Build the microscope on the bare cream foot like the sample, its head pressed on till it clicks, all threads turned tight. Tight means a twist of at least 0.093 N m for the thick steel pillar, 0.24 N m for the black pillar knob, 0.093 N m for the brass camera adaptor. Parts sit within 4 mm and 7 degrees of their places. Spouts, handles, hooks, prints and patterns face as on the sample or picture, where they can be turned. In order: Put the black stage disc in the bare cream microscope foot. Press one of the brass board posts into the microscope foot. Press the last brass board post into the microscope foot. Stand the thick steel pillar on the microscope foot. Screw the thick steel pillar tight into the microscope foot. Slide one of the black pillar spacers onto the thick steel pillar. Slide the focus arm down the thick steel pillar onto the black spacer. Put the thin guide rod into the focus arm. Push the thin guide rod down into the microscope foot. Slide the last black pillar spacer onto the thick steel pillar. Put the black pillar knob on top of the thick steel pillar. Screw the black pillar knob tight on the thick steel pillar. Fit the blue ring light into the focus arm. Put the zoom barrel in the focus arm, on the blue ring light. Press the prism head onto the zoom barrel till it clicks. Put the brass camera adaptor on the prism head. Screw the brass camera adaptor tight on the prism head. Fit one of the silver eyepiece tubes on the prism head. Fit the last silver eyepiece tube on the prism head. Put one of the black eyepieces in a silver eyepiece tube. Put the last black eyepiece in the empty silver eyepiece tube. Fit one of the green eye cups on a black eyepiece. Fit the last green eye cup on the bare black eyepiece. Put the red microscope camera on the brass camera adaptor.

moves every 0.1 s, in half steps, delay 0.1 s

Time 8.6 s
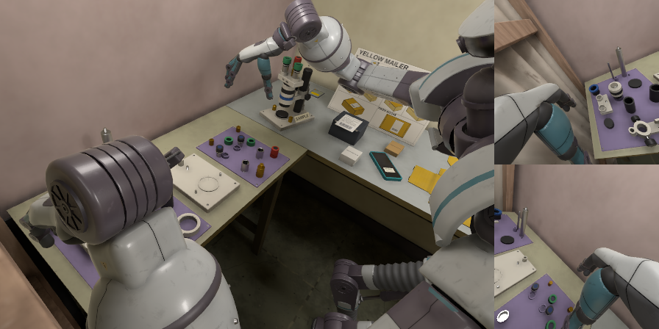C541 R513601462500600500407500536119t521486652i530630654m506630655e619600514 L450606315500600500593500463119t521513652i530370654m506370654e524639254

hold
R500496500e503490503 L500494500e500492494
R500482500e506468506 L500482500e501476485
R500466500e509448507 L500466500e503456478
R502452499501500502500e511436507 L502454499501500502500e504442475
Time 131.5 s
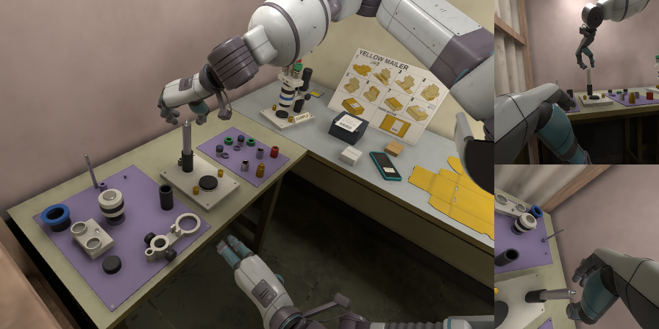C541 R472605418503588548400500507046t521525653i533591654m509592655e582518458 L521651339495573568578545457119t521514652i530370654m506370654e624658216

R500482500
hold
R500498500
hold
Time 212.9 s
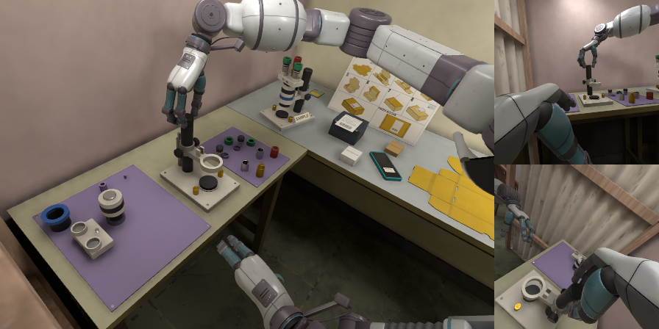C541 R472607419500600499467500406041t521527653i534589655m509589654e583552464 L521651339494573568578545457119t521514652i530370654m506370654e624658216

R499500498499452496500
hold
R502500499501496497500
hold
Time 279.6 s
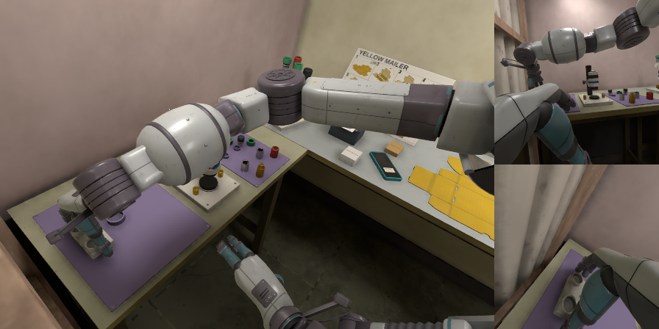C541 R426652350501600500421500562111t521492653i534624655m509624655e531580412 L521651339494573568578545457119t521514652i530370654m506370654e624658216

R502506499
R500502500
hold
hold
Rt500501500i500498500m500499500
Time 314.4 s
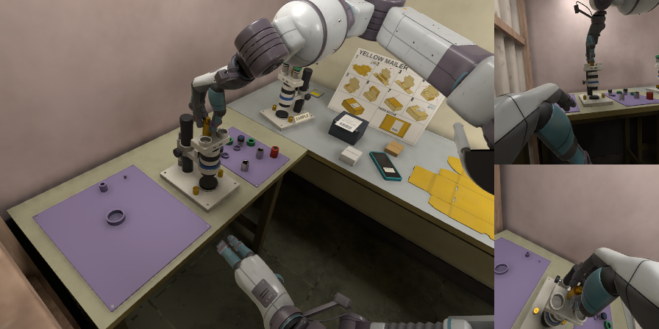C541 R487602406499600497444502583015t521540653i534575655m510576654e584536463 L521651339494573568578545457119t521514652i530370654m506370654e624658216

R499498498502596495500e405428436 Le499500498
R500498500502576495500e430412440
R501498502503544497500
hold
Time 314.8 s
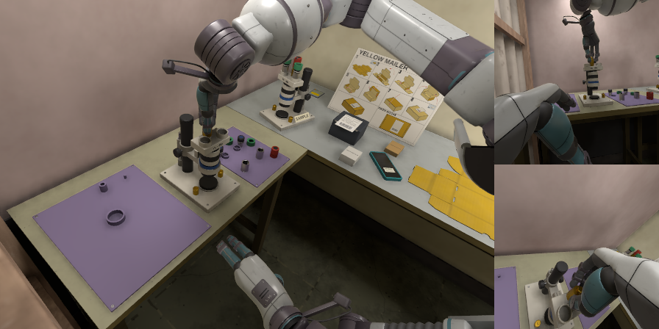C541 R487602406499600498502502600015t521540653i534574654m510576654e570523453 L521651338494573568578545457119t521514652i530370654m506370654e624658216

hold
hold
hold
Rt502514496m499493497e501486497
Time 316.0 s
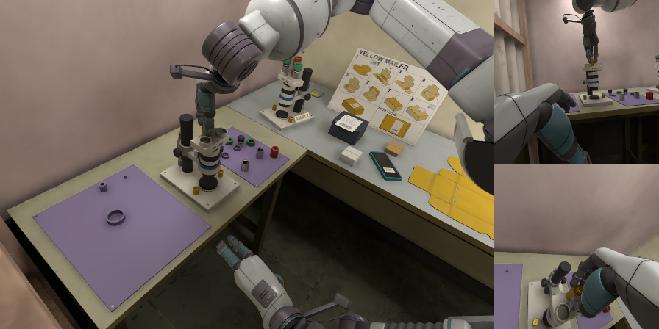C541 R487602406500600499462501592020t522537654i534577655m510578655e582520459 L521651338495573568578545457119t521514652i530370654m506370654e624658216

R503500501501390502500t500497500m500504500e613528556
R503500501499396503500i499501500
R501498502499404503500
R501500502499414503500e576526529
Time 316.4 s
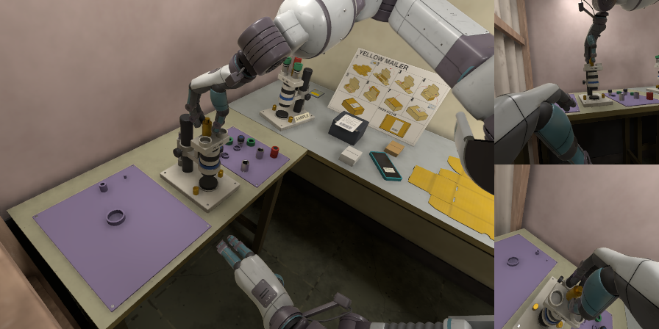C541 R487602406501600500406501533029t522533654i534582655m510583655e602525467 L521651339495573568578545457119t521514652i530370654m506370654e624658216

R501500502497422503500
R501500502497428503500e540512511
R499500503499432503500
R498500501499436503500
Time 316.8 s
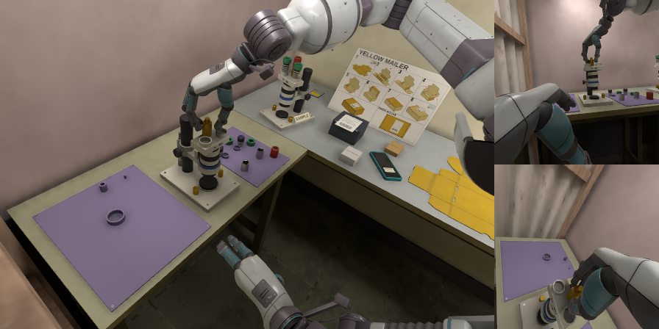C541 R487602406500600500401500486029t522533654i533582655m510583655e610528470 L521651339494573568578545457119t521514652i530370654m506370654e624658216

R498500501498438501500
R498500501498438501500e491544505
R498500501500434500500e480558505
R501502502499430498500
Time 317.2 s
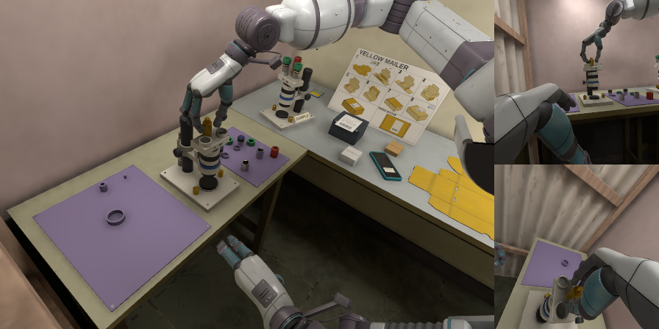C541 R487602406499600500417499444029t522533654i533582655m510583655e609536471 L521651338494573568578545457119t521514652i530370654m506370654e624658216

R500500500499426498500
R497500499500418500500e442526486
R497502499500410500500
R497500499501410497500e419516473
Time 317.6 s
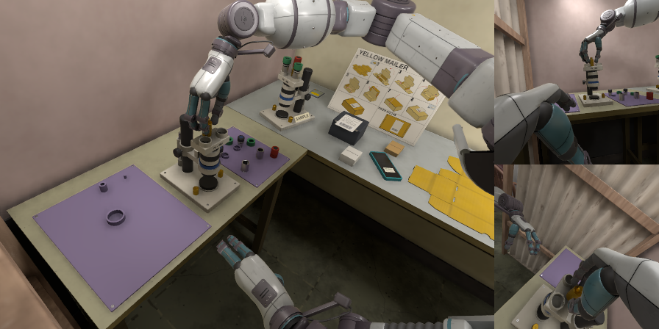C541 R487602407498600500460499408029t522533654i533582655m510583654e598542469 L521651339494573568578546457119t521514652i530370654m506370654e624657216

R499504498501414497500
R499500498501438497500e438504475
R499498498501470497500
hold
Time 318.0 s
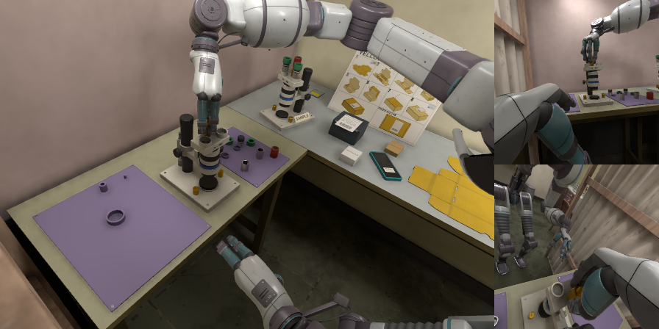C541 R487602406499600499510499401029t522533654i533582655m510583654e586544464 L521651339494573568578545457119t521514652i530370654m506370654e624658216

hold
Rt500502500
Rt500505500i500496500m499496500
Rt500506500i500495500m499495500
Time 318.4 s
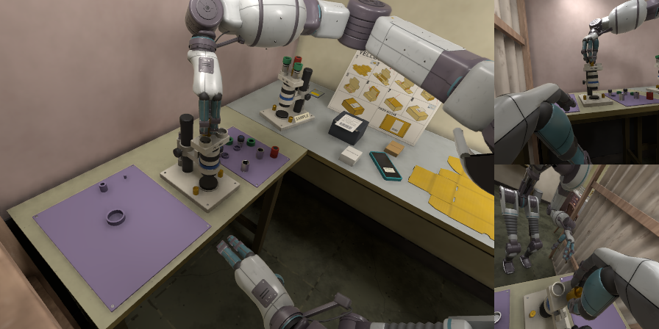C541 R487602406500600499512499401028t522534654i533582655m510583654e585543464 L521651339494573568578545457119t521514652i530370654m506370654e624658216

R500500500500502500500t500506500i500495500m500495500
Rt500501500i500495500m500495500
Ri500495500m500495500
R500500500500502500500i500494500m500499500
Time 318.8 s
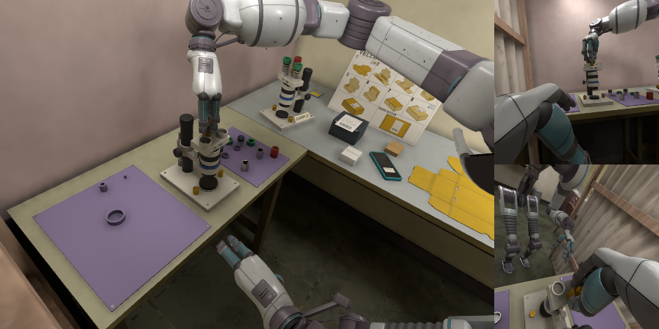C541 R487602406500600499511499401018t522537654i534576655m509577655e585543464 L521651339494573568578545457119t521514652i530370654m506370654e624658216

Rt500508498i500498499m500498499
Rt501515496i499497498m500497498
R500502500500502500500m500496498
R500500500500506500500t501512497
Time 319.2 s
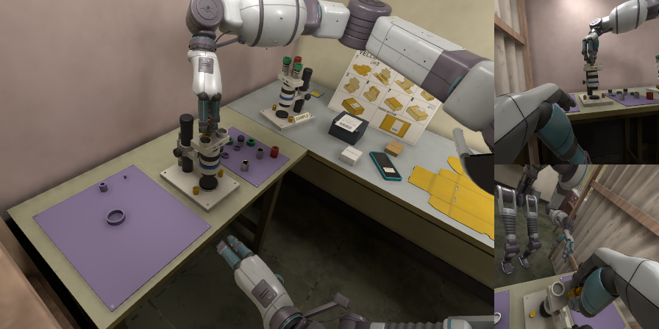C541 R487602407500600499510499400015t522540653i534575655m509576654e586544464 L521651339494573568578545457119t521514652i530370654m506370654e624658216

R500500500500526500500i499495499m499495498
R500500500498552501500e547492519
R503500501498576501500t501512497
R504500501498590501500t501514496i499493498m500493498
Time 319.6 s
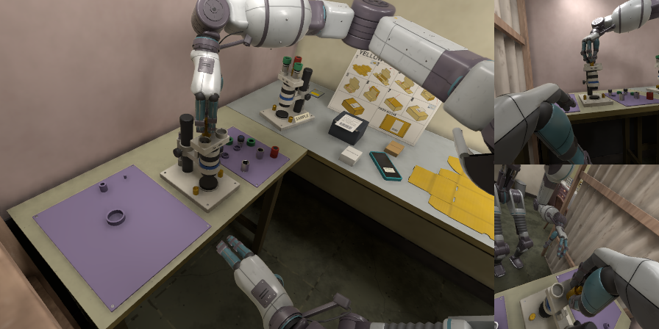C541 R487602406500600499484499401015t521540653i533575655m509576654e595542468 L521651339495573568578545457119t521514652i530370654m506370654e624659216

R502500499498588501500t502516495m500493497e580476523
R500500500498580501500 Le501494497
R500500500499574503500t502515496
R502502499499570503500i499492497e541476507
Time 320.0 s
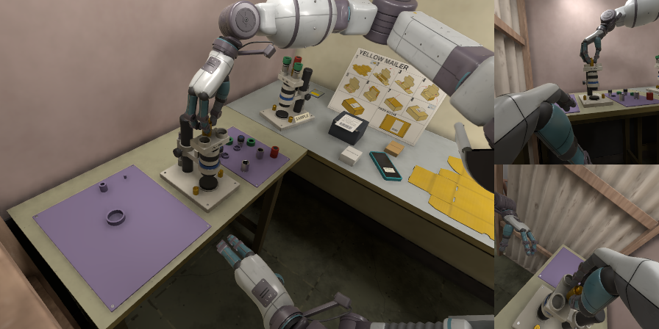C541 R487602406501600499430500428014t521541653i534575655m509576654e607538471 L521651339495573568578545457119t521514652i530370654m506370654e624658216

R502498499499566503500
R500500500498564501500
R500500500498566501500e510502503
R500500500500570500500e494518502
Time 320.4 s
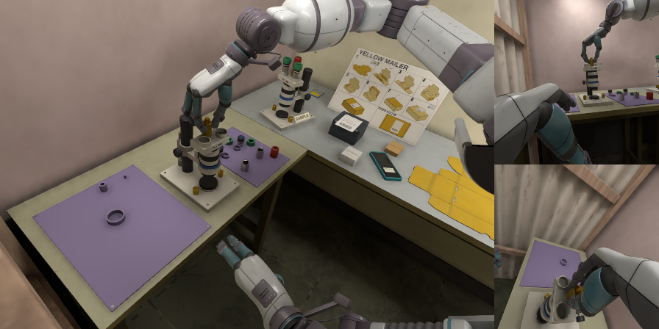C541 R487602406500600499403500475014t521541653i534575654m509577654e611534471 L521651339495573568578545457119t521514652i530370654m506370654e624658216

R500500500500572500500
R500500500500576500500
R500500500500582500500e448490484
R499500498502590499500
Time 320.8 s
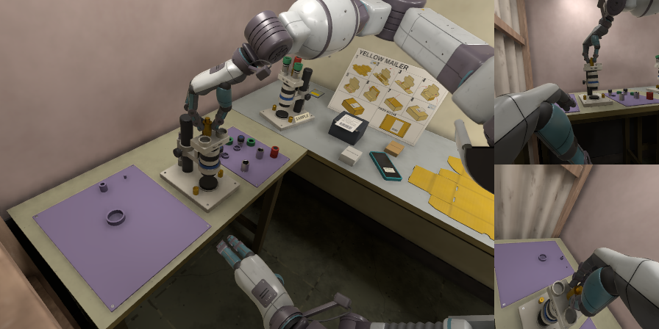C541 R487602406500600498402500522014t521541653i534575654m509577654e605535470 L521651339494573568578545457119t521514652i530370654m506370654e624657216

R499500498501598497500e408478469
R498500501501606497500
R498500501501610497500e384478447
R497500499501608497500e386478440
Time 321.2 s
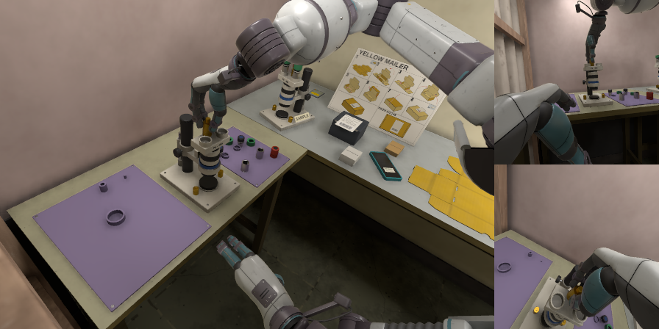C541 R487602406499600497441501581014t521540653i534575654m509576654e585532463 L521651339494573568578545457119t521514652i530370654m506370654e624658216

R499500498502598495500e402454439
R499500498502582495500e423426438
R500498500503550497500e455438456
hold
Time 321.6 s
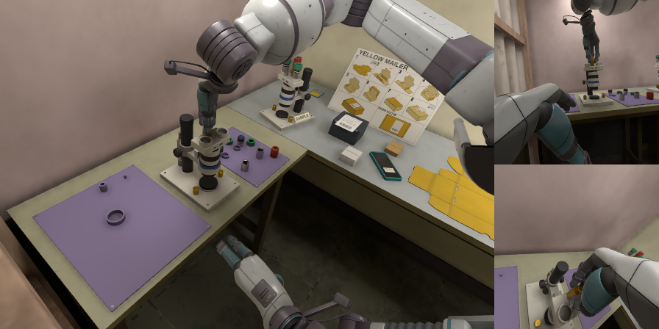C541 R487602406499600498503502600014t521540653i534575654m509576654e570521453 L521651338494573568578545457119t521514652i530370654m506370654e624658216

hold
hold
hold
hold
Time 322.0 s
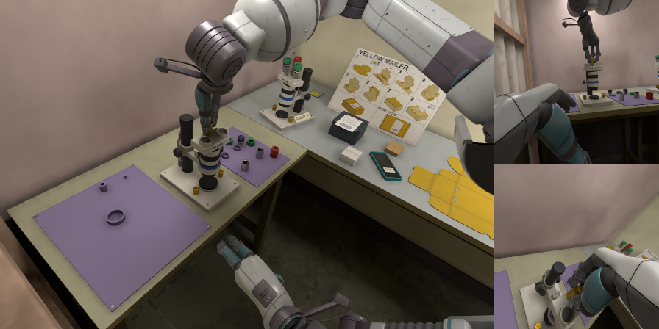C541 R487602406499600499504501600014t521540653i534574654m509576654e569521452 L521651339494573568578545457119t521514652i530370654m506370654e624658216

R502500499500526500500t503522493i498490497m499490497e480464473
R502500499500548500500t504523492i498489496m499489496e467438454
R500498500500540500500t504524492e474452462
hold
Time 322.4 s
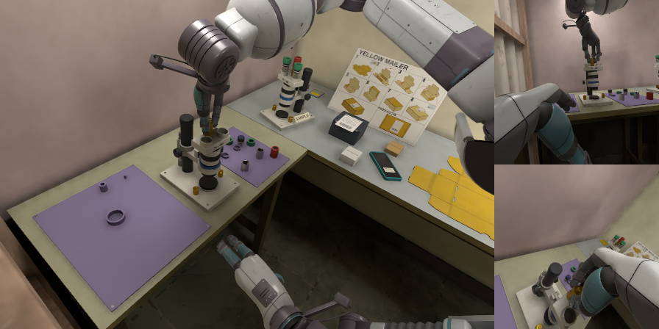C541 R487602406499600499527501596014t522541653i534574654m508576654e565512446 L521651338494573568578545457119t521514652i530370654m506370654e624658216

hold
hold
hold
hold
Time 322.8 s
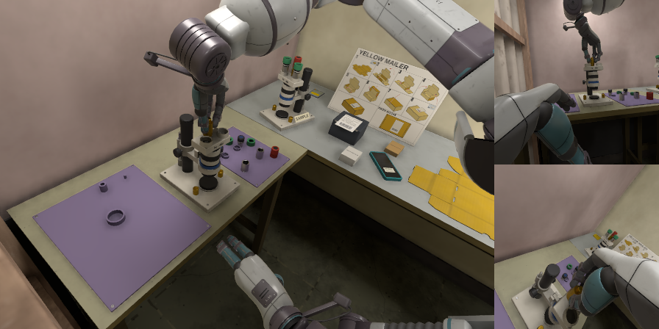C541 R487602406499600499528501596014t522541653i534574654m508576654e565512446 L521651339494573568578545457119t521514652i530370654m506370654e624658216

R499498498
hold
hold
Rt502518494i498491497m500492496
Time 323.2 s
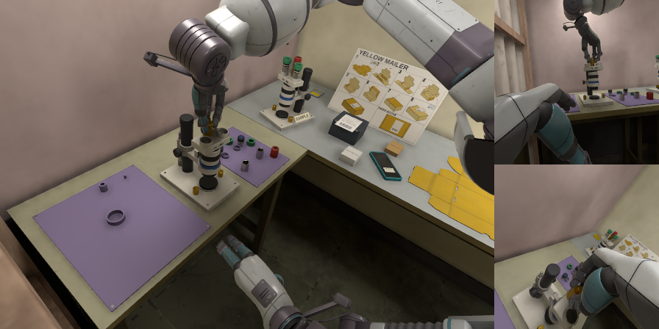C541 R487602406499600499528501596014t522541653i534574654m508576654e565512446 L521651339494573568578545457119t521514652i530370654m506370654e624658216

Rt501506498i499497499m500497499
R500498500500498500500t500499500i500501500m500501500
R501498502500494500500
R501498502500476500500i500501500m500501500
R502498499500452500500t500500499i500501500m500501500e530494519
R502498499501426502500t500498500i500503500m500503500
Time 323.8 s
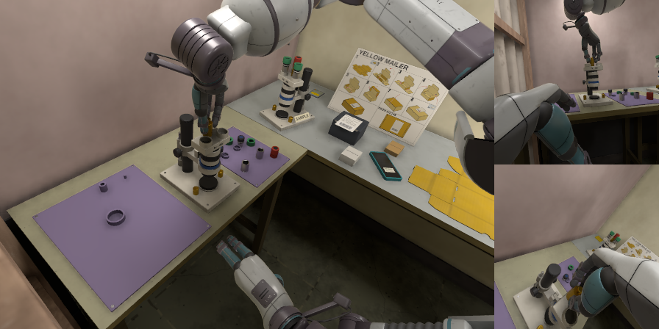C541 R487602406500600499510501599018t522538653i534577655m508578654e568512448 L521651338495573568578545457119t521514652i530370654m506370654e624658216

R503500501501408502500t500495500i500506500m500506500e573494544
R503500501501400502500t499495500m500507500
R503498501501398502500m500503500e598512557
R503500501501398502500t500499500
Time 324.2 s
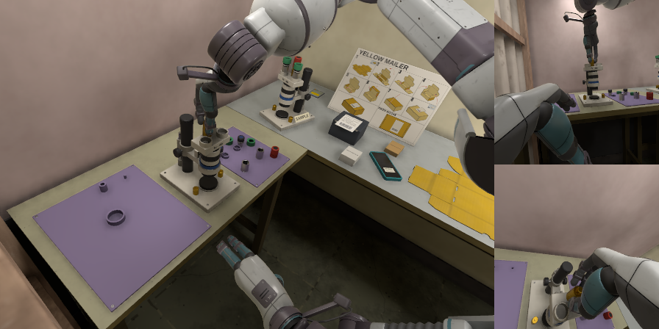C541 R487602406500600499453501588028t522534653i534582655m508584654e584512457 L521651338495573568578545457119t521514652i530370654m506370654e624658216

R503500501501398502500m501498500e603528553
R503500501499402503500
R501498502499408503500e585526536
R501500502497418503500e565512522
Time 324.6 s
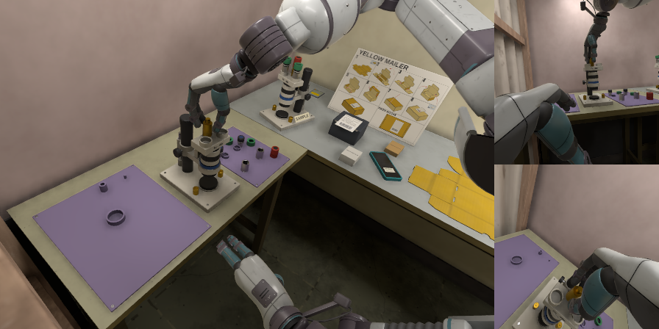C541 R487602406501600500407501536028t522533653i534582655m509582654e603518465 L521651339495573568578545457119t521514652i530370654m506370654e624658216

R498500501497428503500
R500500500499434503500e530504508
R498500501499436503500e520520510
R498498501498438501500e514540514
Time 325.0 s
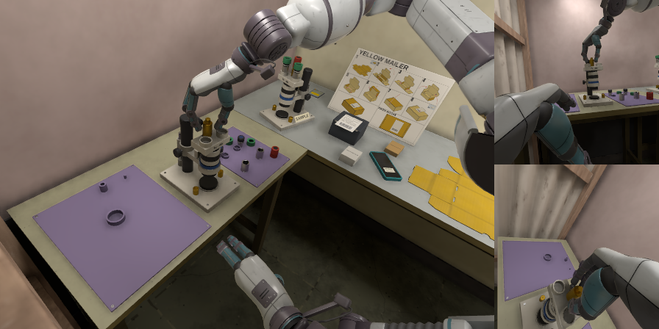C541 R487602406500600500401500484028t522533653i534582655m509582654e610519467 L521651339495573568578545457119t521514652i530370654m506370654e624658216

R499502503498440501500e504570518
R499500503498440501500e496572514
R499504503500436500500
R500502500499434498500
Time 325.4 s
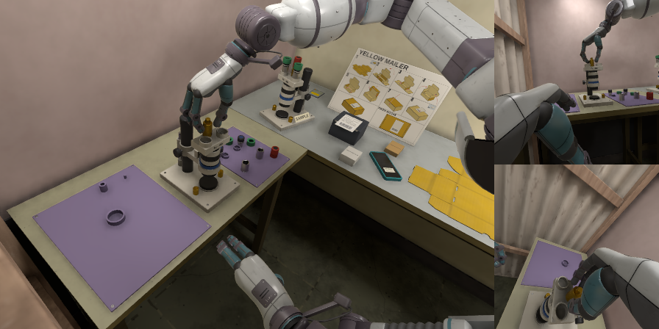C541 R487602407499600500417499444028t522533653i534582655m509582654e609532470 L521652339495573568578545457119t521514652i530370654m506370654e624658216

R499498498499430498500
R499502498499422498500
R497502499500416500500e430526482
R497500499500418500500
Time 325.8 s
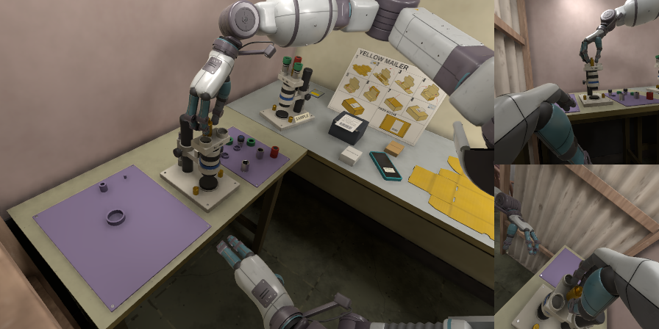C541 R488602406499600500457499410028t522533653i534582655m509582654e599538468 L521651339494573568578545457119t521514652i530370654m506370654e624658216

R497498499499426498500e427510475
R499500498501450497500
hold
hold
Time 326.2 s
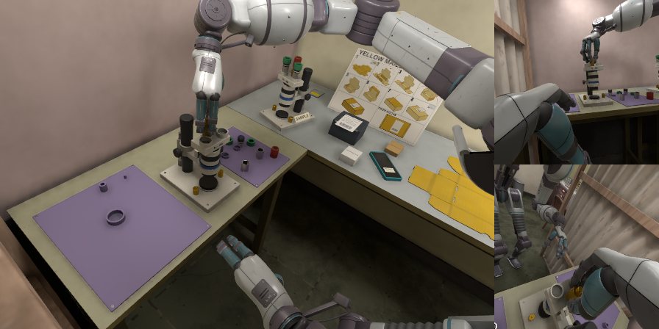C541 R487602407499600499500499400028t522533653i534582655m509582654e589540465 L521651339494573568578545457119t521514652i530370654m506370654e624658216

hold
Rt500502500i500499500m500499500
Rt500505500i500495500m500495500
R499500498500502500500t500505500
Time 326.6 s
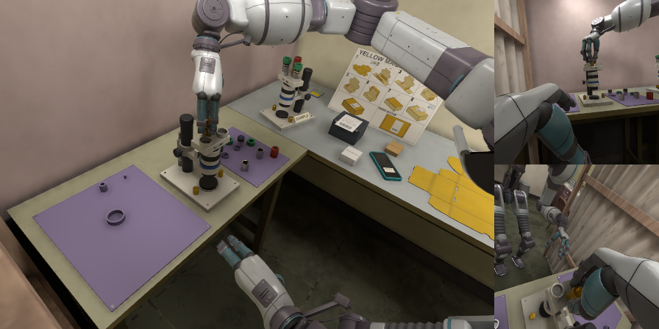C541 R487602407499600499500499400027t522534653i534582655m509582654e589540465 L521651339494573568578545457119t521514652i530370654m506370654e624658216

Rt500505500i500495500m500495500
R500500500500502500500t499500500i500495500m500495500
Rt500499500i500495500m500495500
R500500500500502500500i500495500m499500500
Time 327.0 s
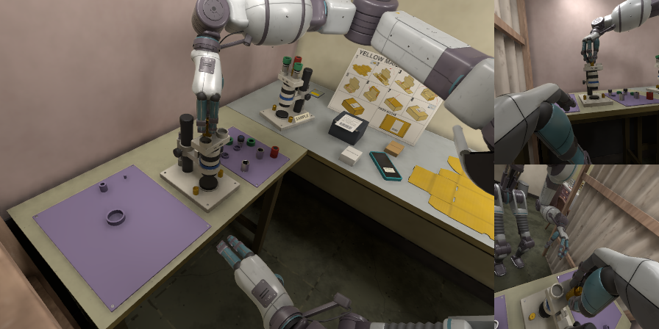C541 R487602406499600499499499400018t521537654i534576655m509576655e589540465 L521651339494573568578545457119t521514652i530370654m506370654e624658216

Rt500506499i499499500m500499499
Rt501513497i499498499m499497498
R500502500500506500500t501514496i499497498m500494497
R500500500498526501500t501512497i499496498m500495498
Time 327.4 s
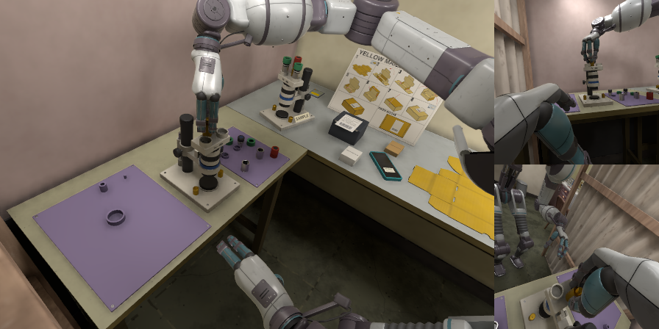C541 R487602406499600499498499400016t521538653i534575655m509576654e590540466 L521651339494573568578545457119t521514652i530370654m506370654e624658216

R500500500497550499500i499494498m500494498e544492516
R503500501497572499500t501512497
R503500501500584500500t501514496i499493498m499493497e573476521
R503500501499582503500t502516496i499492498m499492497
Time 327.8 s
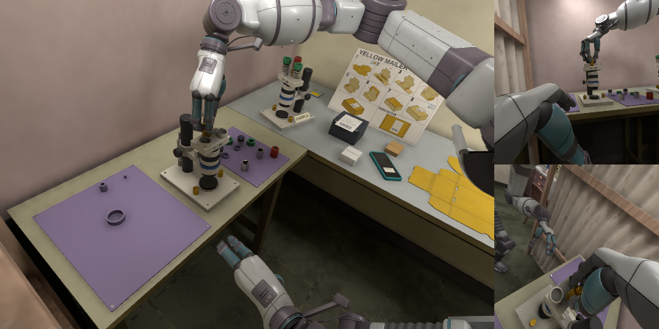C541 R487602406500600499459500409015t521539653i534575654m509575654e601537469 L521651338495573568578545457119t521514652i530370654m506370654e624658216

R500500500499574503500e555468511
R502500499498568501500
R501500497498564501500
R500500500498562501500e521466499
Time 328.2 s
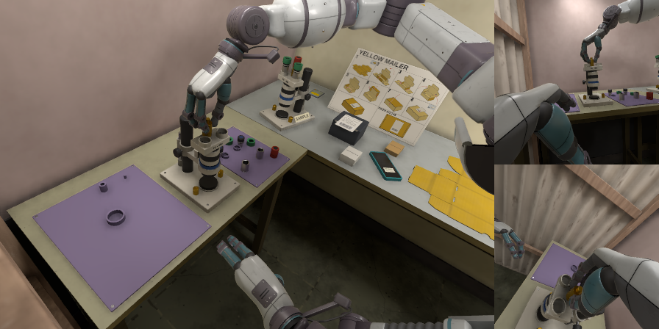C541 R487602406500600499415500447014t521540653i534574655m509575654e609531470 L521651338495573568578545457119t521514652i530370654m506370654e624658216

R500500500498562501500
R501500497500564500500e505506502
R501500497500568500500e496544508
R500500500500572500500
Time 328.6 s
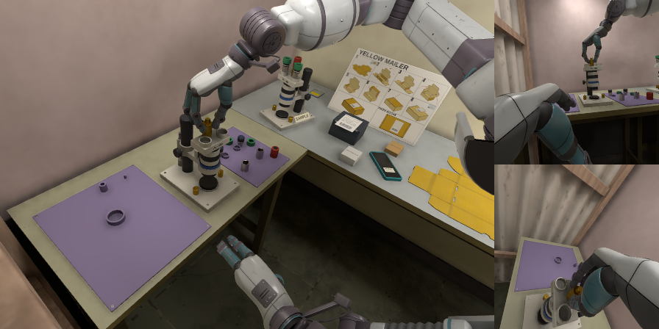C541 R487602406500600499401500484014t521540653i534574655m509575654e610532470 L521651338495573568578545457119t521514652i530370654m506370654e624658216

R498500501500576500500
R499500498500584500500
R499500498502590499500
R499500498501596497500e405482465
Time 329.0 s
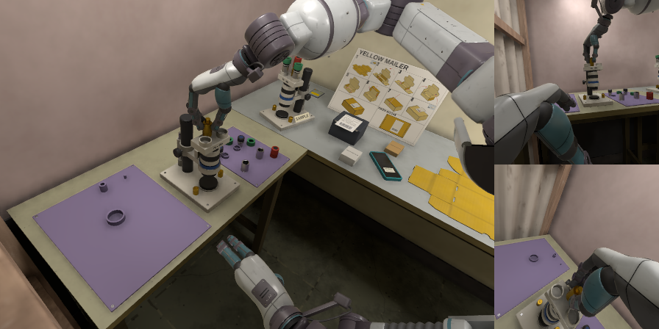C541 R487602406499600498409500541014t522540653i534574655m509575654e600532468 L521651339494573568578545457119t521514652i530370654m506370654e624658216

R498500501501602497500
R498500501501606497500e389484450
R499500498501604497500e393478444
R499500498501594496500e407456440
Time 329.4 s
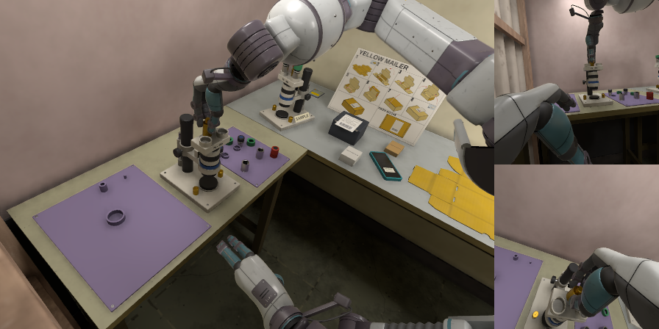C541 R487602406498600498459501591014t522540653i534574655m509575654e580528460 L521651339494573568578545457119t521514652i530370654m506370654e624658216

R499500498501580496500e426440441
R500498500503548497500
R502498499503518497500e481478481
hold
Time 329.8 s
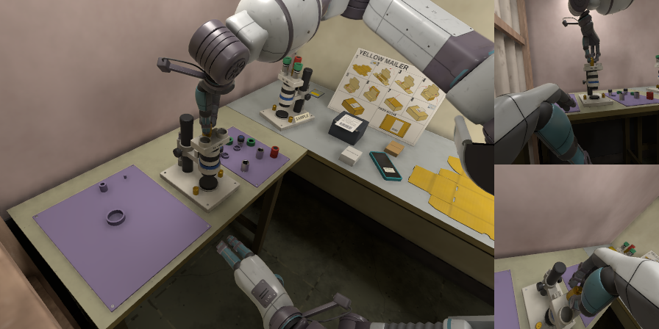C541 R487602406499600499504501600014t522540653i534574655m509575654e570521452 L521651338494573568578545457119t521514652i530370654m506370654e624658216

R503500501499500498500t500510497i498495498m500495498
hold
R500500500
Rt500508498i499496499m500496499
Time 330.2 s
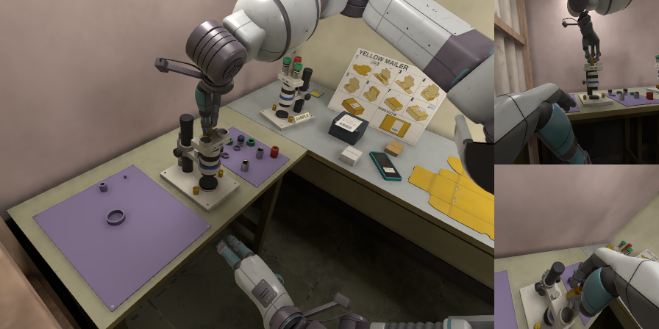C541 R487602406499600499505501600015t522539653i534574655m509575654e569520452 L521651339494573568578545457119t521514652i530370654m506370654e624658216

Rt500503500i500499500m500499500e501488497
Rt500499500i501500500m500501500
R502500499500498500500i500501500e502476493
R500500500500494500500m500501500e504476494
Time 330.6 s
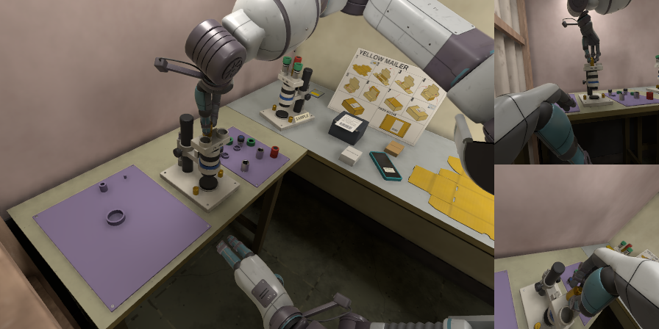C541 R487602406500600499504501600017t522537654i534575655m509576654e569517451 L521651339494573568578545457119t521514652i530370654m506370654e624658216

R500498500500474500500t500499500i499501500m500501500e519482506
R500500500500450500500t500497500i500503500m500504500
R503500501501424502500t500494500i500507500m500507500
R503500501501404502500t500496500
